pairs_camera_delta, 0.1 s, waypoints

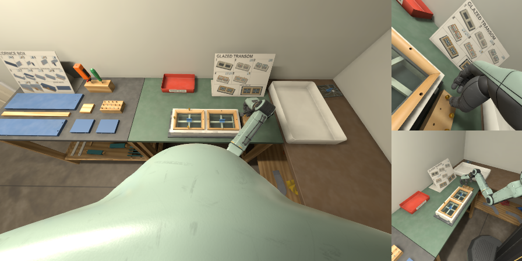R 353 -125 894, 16 40 90, -1 -91 41, 20, tips 19 37 149, 31 76 150, 8 76 150, -13 48 80. Base. Head 0 62. Camera 814, 0 -47 -88

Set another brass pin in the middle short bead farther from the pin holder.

position x=+0 y=+1 z=+2 rotation rx=+0.1 ry=+0.4 rz=-0.1 grip=-1 thumb thumb_x=+0 thumb_y=+1 thumb_z=+0 index index_x=+0 index_y=+0 index_z=+0 middle middle_x=+0 middle_y=+0 middle_z=+0 ring ring_x=+0 ring_y=+0 ring_z=-1 | base forward=+0 left=+0 turn_left=+0.0 | head pan=-0.4 tilt=+0.0
